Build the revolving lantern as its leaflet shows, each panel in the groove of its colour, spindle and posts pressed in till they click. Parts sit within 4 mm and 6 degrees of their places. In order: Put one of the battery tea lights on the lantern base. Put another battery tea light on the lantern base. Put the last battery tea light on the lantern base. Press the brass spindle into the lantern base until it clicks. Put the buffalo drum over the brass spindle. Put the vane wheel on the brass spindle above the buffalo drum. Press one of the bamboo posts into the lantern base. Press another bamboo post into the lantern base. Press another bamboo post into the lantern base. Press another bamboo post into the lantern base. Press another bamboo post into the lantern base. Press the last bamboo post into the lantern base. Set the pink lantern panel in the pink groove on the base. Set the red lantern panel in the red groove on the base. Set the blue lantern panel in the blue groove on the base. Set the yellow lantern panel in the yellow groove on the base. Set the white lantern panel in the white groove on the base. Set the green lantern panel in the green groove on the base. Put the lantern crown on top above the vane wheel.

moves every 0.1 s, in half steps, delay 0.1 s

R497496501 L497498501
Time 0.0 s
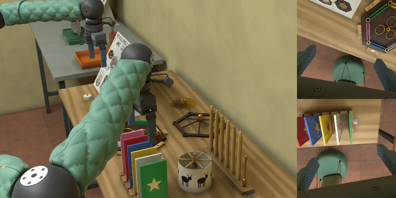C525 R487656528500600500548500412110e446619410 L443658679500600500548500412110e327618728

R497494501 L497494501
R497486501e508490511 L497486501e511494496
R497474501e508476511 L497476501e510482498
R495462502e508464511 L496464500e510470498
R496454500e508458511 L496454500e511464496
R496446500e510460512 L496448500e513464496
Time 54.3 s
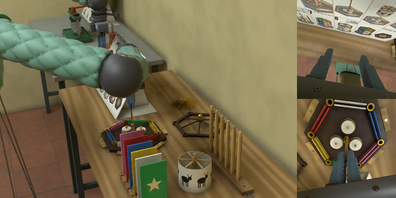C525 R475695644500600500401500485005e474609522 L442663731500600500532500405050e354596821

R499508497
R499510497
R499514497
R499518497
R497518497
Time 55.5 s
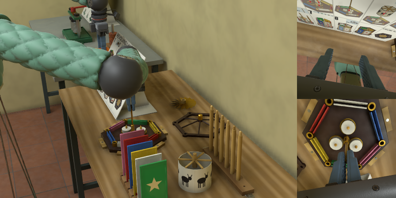C525 R475696644500600500401500485005e474610522 L442663731500600500532500405050e354596821

hold
R497498497
R499492497
R499480497
R499464497
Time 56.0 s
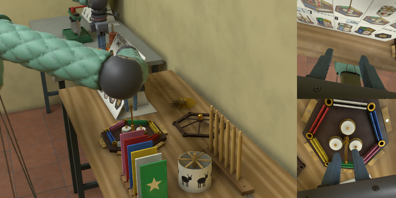C525 R475695644500600500401500485022e474609522 L442663731500600500532500405050e354596821

R502444494500498500500
R509432486500494500500e501464490
R525440460500484500500e491460470
R541456435499474502510
R554478414499468502500
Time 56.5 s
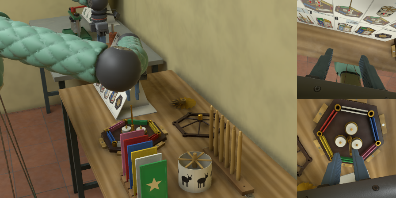C525 R480682637500600500403500474023e471600513 L442663731500600500532500405050e354596821

R558492409500464500500
R562498402500462500500
R561498406500462500500e463482443
R563498406500462500500
R562498410500462500500
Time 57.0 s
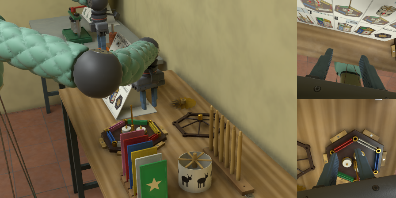C525 R496681613500600500417500444032e460596495 L442663731500600500532500405050e354596821

R560498410500462500500
R561496406499462497500
R561496406499462497500e472490468
R563498406500462500500e477490474
R559498412500462500500e483494482
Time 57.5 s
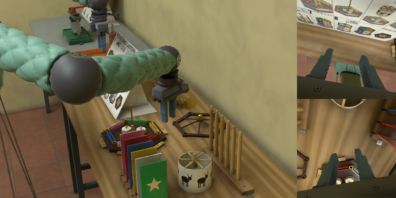C525 R512681589500600500441500419032e450593483 L442662731500600500532500405050e354595821

R560500410500462500500e483498482
R560502408498462499500
R556512415498466499500
R541530435501474498500
R526544458501482498500
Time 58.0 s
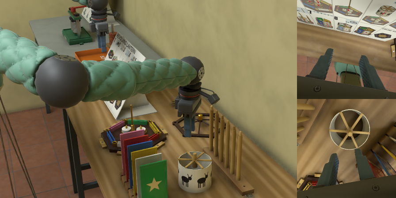C525 R527685567499600500468500405032e444593478 L442662731500600500532500405050e354596821

R510544482
R501530496
R497516501
hold
R497496501
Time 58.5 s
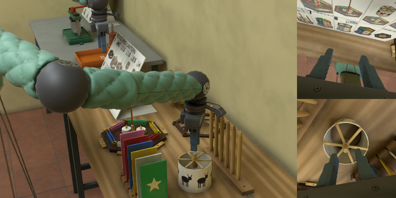C525 R529692564500600500471500404032e444596478 L442663731500600500532500405050e354596821

hold
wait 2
R497496503
R496496505
hold
hold
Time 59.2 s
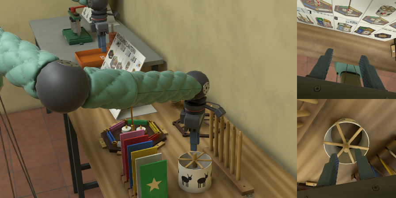C525 R529692565500600500471500404032e445596478 L442663731500600500532500405050e354596821

hold
R496510501500498500500
R496526501
R497538501e521512521
R497542501
R497532501
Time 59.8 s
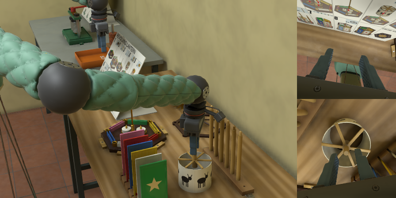C525 R529697565500600500472500404032e446597479 L442663731500600500532500405050e354596821

R496524501
hold
R497500501
hold
R497496501498500499468
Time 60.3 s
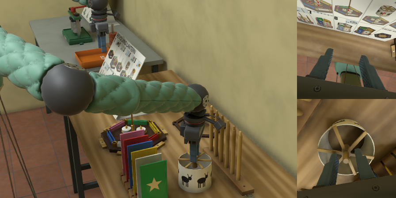C525 R528703565500600500472500404032e447598480 L442663731500600500532500405050e354596821

hold
R497496501500500500500
hold
hold
hold
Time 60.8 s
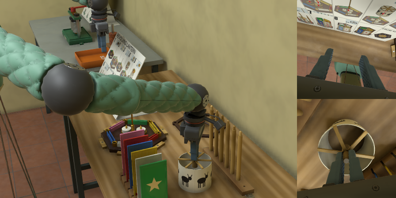C525 R529703565500600500472500404010e447598481 L442663731500600500532500405050e354596821

R497488501
R497472501
R490448512
R478426529
R463418551
R451428569e521482519
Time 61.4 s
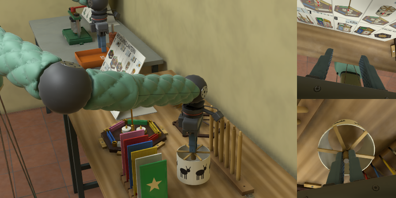C525 R526692569500600500472500404010e445595479 L442663731500600500532500405050e354596821

R442438585
R438450590499502502500
R436454591
R436454591500502500500
R437454589e539492542
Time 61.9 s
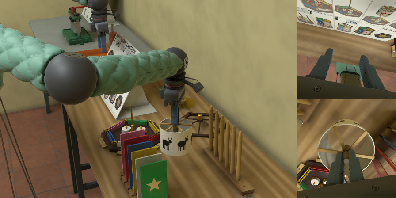C525 R513679588500600499471499404010e450593483 L442663731500600500532500405050e354596821

R436454591e545488550
R438456590500502500500
R436456591
R436454591501502503500
R437454589
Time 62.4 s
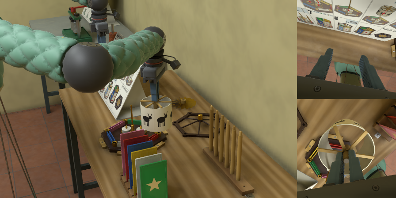C525 R497668611501600499470500405010e459590493 L442663731500600500532500405050e354596821

R437456589e549488570
R436456591500502500500e551486577
R439466588e550488581
R440486584
R455514563
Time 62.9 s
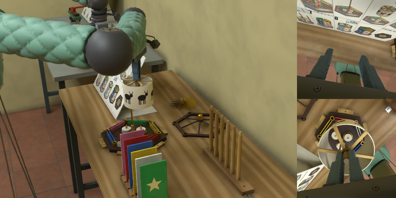C525 R480658637500600500468500405010e473587514 L442663731500600500532500405050e354596821

R472550537
R485572514
R493572502
R497558497
R499542497
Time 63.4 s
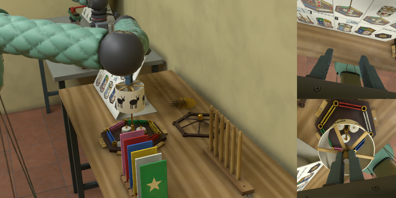C525 R474672645499600499468499405010e475595520 L442663731500600500532500405050e354596821

R501520498
hold
hold
hold
hold
hold
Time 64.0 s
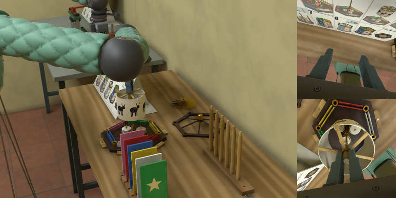C525 R475676645500600500468500405010e475597521 L442663731500600500532500405050e354596821

R497498497
R497500495e502500507
Re503496505
hold
R499498497
hold
R499498497501498498500
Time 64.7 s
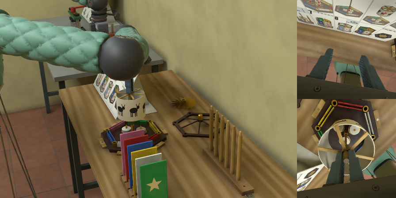C525 R475677644500600500468500405010e475596520 L442663731500600500532500405050e354596821

R498502499501492498500
R498506499501490498500
R500508500
R498510499
R499510497
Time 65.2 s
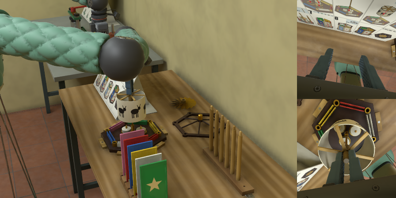C525 R475678644501600500473500404010e475597521 L442663731500600500532500405050e354596821

R499510497
R499508497
R496508499
R498508499
R498510499
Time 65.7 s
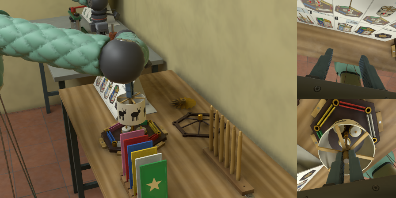C525 R475682644501600500473500404010e475599521 L442663731500600500532500405050e354596821

R499510497
R499510497
R498508499
R498510499
R499510497
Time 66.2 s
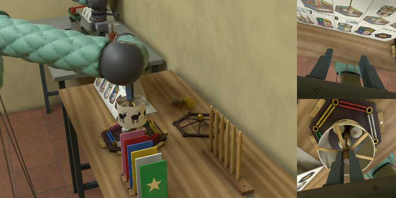C525 R475685644501600500473500404010e475600521 L442663731500600500532500405050e354596821

R499510497
R499510497
R498510499
R498506499
R499504497
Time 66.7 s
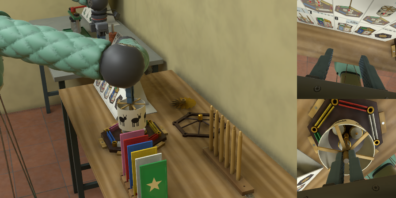C525 R475688644501600500473500404010e475602522 L442663731500600500532500405050e354596821

R499500497
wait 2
R499498497498500499518
hold
R499498497500500500500
hold
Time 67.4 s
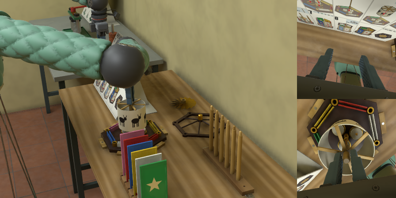C525 R475688644501600499473499404027e475602522 L442663731500600500532500405050e354596821

R496494499
R498480499
R500462500
R506442508
R515438519e513472525
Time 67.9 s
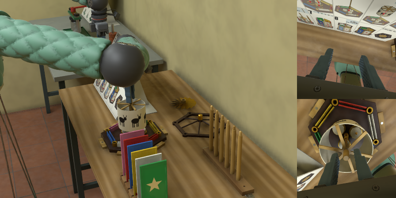C525 R475685644501600500473500404028e475600521 L442663731500600500532500405050e354596821

R532458544500498500500e522482549
R552482569500496500512e531496577
R562504582e533506590
R567514586500498500500
R567518588
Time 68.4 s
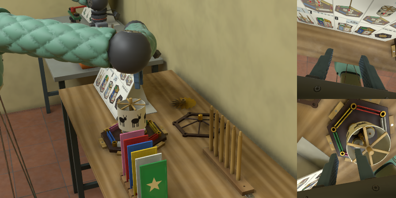C525 R485677658501600499475500403040e481596534 L442663731500600500532500405050e354596821

R567518588502496501500
R567518588
R566518583501496498500
R567518586
R569520588501496498500
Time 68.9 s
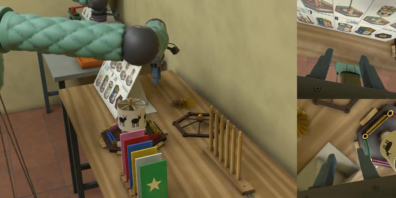C525 R505683683500600499478499403040e487601563 L442663731500600500532500405050e354595821

R569526588
R566532583503498499500
R562542578503498499500
R559552573501496498500
R551570564
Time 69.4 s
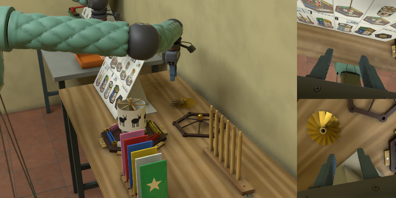C525 R522692706499600500480499402040e486608590 L442663731500600500532500405050e354595821

R543582551
R527590534
R514580515
R505562504
R503538499503498499500
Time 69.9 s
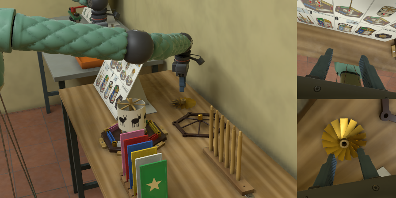C525 R531713717499600499481499402040e481620606 L442663731500600500532500405050e355595821

R499516496
R497504495
hold
hold
R500508500
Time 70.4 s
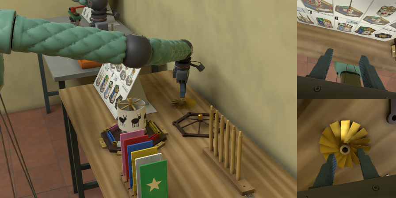C525 R531717717500600500482500402040e480621606 L442663731500600500532500405050e355595821

R499518502501500498500
R499528502
R501530498
R497526497
R497516497
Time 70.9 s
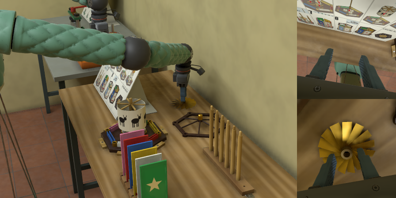C525 R531722717500600500482500402040e479625608 L442663731500600500532500405050e355595821

R499506497
hold
hold
R498494499500500500460
hold
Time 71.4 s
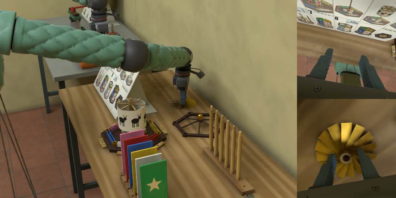C525 R531725717500600500482500402040e478626609 L442663731500600500532500405050e355595821

R499496497
hold
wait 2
R499494497
R499482497
R497462495
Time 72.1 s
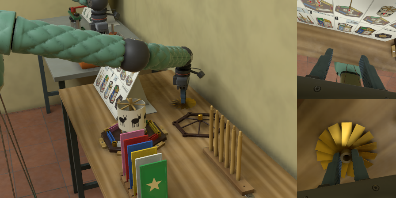C525 R531725717500600500482500402021e478626609 L442663731500600500532500405050e355595821

R498438480
R495422461
R495420436
R492424418
R487438406e517464417
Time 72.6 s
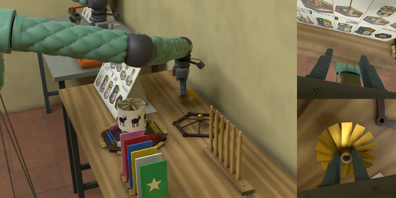C525 R530709708501600500482500402021e484615592 L442663731500600500532500405050e355595821

R481444400e514466414
R474450402e507474410
R466454399499498502500
R460454401
R451454407
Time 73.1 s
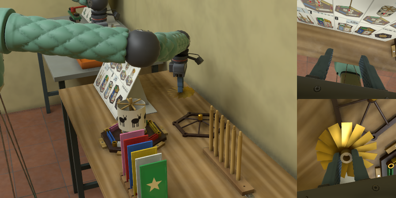C525 R525696686501600500482501402021e486607569 L442663731500600500532500405050e354596821

R444454411
R438452416
R431452420
R426454429499498502500
R420454433
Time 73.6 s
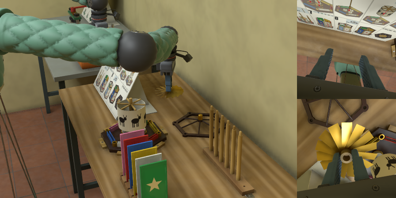C525 R509684662501600501483501401021e482599539 L442663731500600500532500405050e354596821

R414454440e482480442
R410458445e483480448
R405460449e483486455
R404468458499498502500e485492462
R412482466
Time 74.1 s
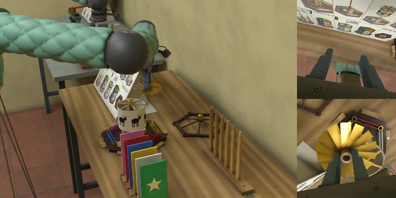C525 R489674649501600500483501401021e477594525 L442663731500600500532500405050e354595821

R432508477
R458530487
R481534494
R492524498
R497512497
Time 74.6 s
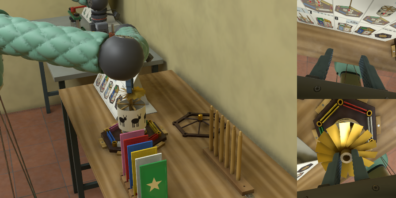C525 R475677644500600500484500401020e475596520 L442663731500600500532500405050e354596821

hold
hold
R498498499
hold
hold
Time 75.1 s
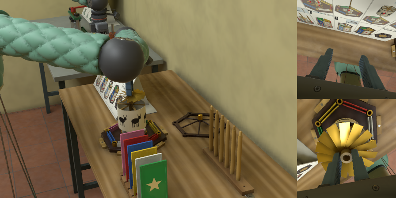C525 R475678644500600500484500401020e475597520 L442663731500600500532500405050e354596821

hold
R498498499
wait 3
R499500497500504500500
R499504497500510500500
R501508498500512500500
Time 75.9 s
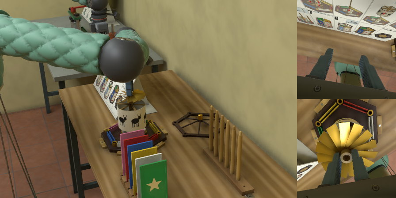C525 R475679644500600500484500401020e475597521 L442663731500600500532500405050e354596821

R501508498
R499508497
R497510497
R496510499
R498510499
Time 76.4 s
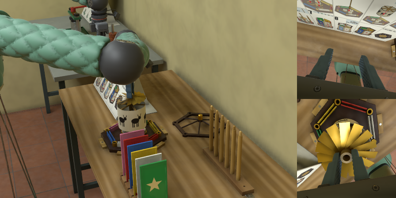C525 R475682644500600500478500402020e475599521 L442663731500600500532500405050e354596821

R498510499
R499510497
R499510497
R499508497
R498508499
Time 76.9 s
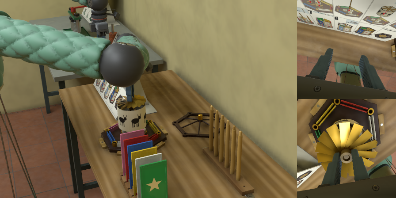C525 R475685644500600500478500402020e475601521 L442663731500600500532500405050e354596821

R498506499
hold
hold
R499500497500500500515
hold
hold
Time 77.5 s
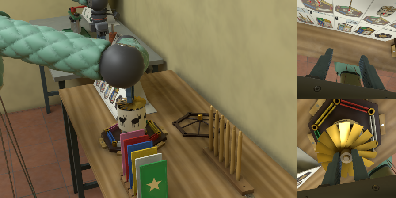C525 R475686644500600500478500402020e475602521 L442663731500600500532500405050e354596821

hold
R498490499e505492510
R498474499
R506456495500502500500
R523442486500504500500
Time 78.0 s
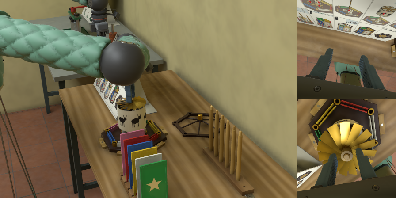C525 R475682644500600500478500402035e475599521 L442663731500600500532500405050e354596821

R548442475500504500493
R575454461500508500500
R590472453500510500500
R600480449500510500500
R600484449500510500500e492488485
